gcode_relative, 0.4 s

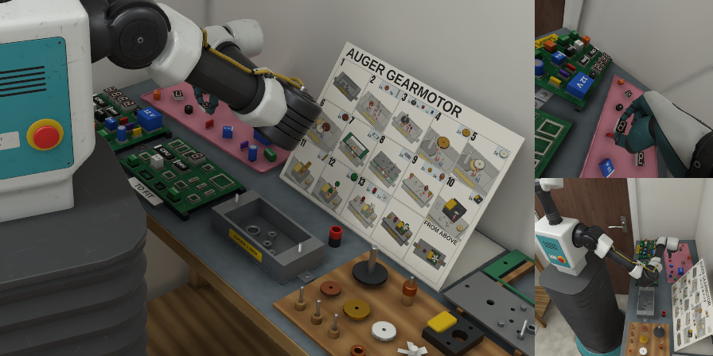R 433 -470 59, 0 -1 -100, 98 19 -1, 14, tips 15 26 124, 15 66 125, 7 44 70, -10 40 63, -22 39 56. Base. Camera -1094 127 1039, 73 -36 -58, -40 -91 6

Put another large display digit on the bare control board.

G91 G1 X-33.2 Y28.7 Z0.5 A0.0 B-0.3 C-28.7 S0.0
